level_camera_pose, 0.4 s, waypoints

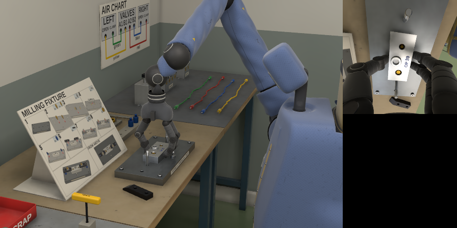R -37 718 1687, 2 100 0, 96 -2 -29, 53, tips 0 -38 176, 15 38 178, -15 37 178. Base. Camera 766, 1 33 94, 100 -2 0
R491679672502600500596498471053t500500500i500500500m500500500 B500500500

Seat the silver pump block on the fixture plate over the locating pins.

R491679672502600500596498471064t500495500i500505500m500505500
